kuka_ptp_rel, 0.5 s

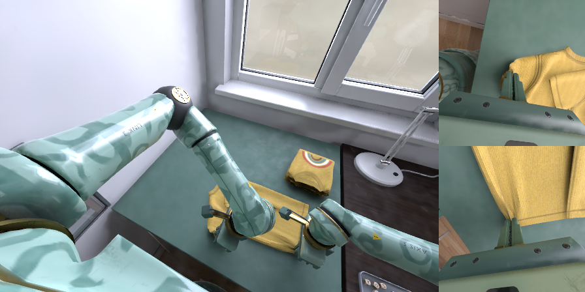R joints 68 36 -97 113 -147 94 -36, 352 -131 20, -6 -1 -100, 100 -1 -6, 2. L joints 91 7 -126 113 107 -94 49, 292 103 39, -6 37 -93, 100 2 -5, 2. Torso joints 313. Base. Camera 148 34 598, 61 29 -73, 43 -90 0

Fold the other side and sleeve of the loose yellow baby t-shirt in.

R: PTP_REL {A1 1.52, A2 -1.00, A3 1.65, A4 -4.67, A5 8.27, A6 1.69, A7 -6.19}
R: GRIP(2.2)
L: PTP_REL {A1 3.83, A2 2.50, A3 3.54, A4 -2.31, A5 8.73, A6 -1.47, A7 -8.60}
L: GRIP(1.8)
